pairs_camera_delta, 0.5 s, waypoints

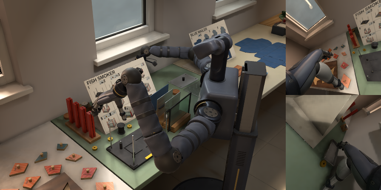R -76 -85 2071, -19 72 67, -66 41 -63, 96, tips 15 -32 111, 21 125 111, 4 125 112, -13 126 109, -29 120 89. L -127 77 1269, 1 85 53, 91 21 -36, 96, tips 15 12 123, 21 -106 124, 4 -106 125, -13 -107 122, -28 -104 102. Base. Camera 1062, -1 -85 -53

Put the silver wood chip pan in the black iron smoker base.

R: position x=-48 y=+28 z=-34 rotation rx=+2.7 ry=-2.6 rz=-1.5 thumb thumb_x=+0 thumb_y=+0 thumb_z=+1 index index_x=+0 index_y=-1 index_z=+1 middle middle_x=+0 middle_y=+0 middle_z=+1 ring ring_x=+0 ring_y=+0 ring_z=+0 little little_x=+0 little_y=+1 little_z=-1 | L: position x=+0 y=+0 z=+0
